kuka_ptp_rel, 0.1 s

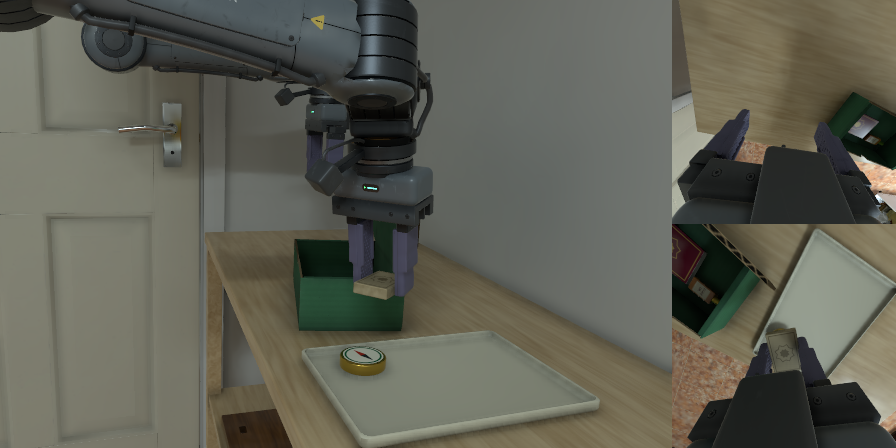R joints -11 14 3 96 -60 -67 22, 354 -264 106, 13 9 -99, 61 -79 1, 39. L joints 4 0 -5 92 -1 -96 5, 453 212 169, 0 0 -100, 0 -100 0, 94. Torso joints 668. Camera 82 -801 283, 36 91 -20, 93 -36 5

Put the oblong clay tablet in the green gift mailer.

R: PTP_REL {A1 -0.72, A2 -0.41, A3 -4.15, A4 1.42, A5 7.84, A6 -1.93, A7 3.39}
R: GRIP(33.2)
